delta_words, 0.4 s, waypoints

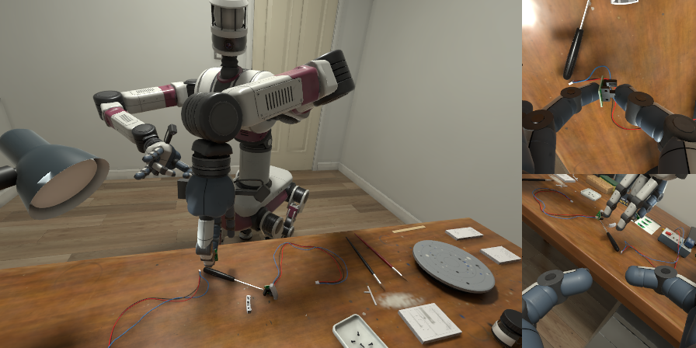R -192 280 569, 66 18 -73, -61 -45 -66, 26, tips 0 -23 129, 23 99 132, 0 21 131, -23 99 132. L -70 309 331, 0 99 -15, -5 -15 -99, 9, tips 0 14 145, 23 -79 145, 0 -14 147, -23 -79 145. Camera 403, 2 42 91, 100 -6 0

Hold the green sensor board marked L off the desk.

R right 4 down 10 near 21 tipnear 2 cw 4 tipleft 2 close 1t500499500i500504496m500500500r500504496 L left 11 up 3 away 16 tipaway 1 cw 33 tipright 4 close 9t500490496i500500500m500516493r500500500
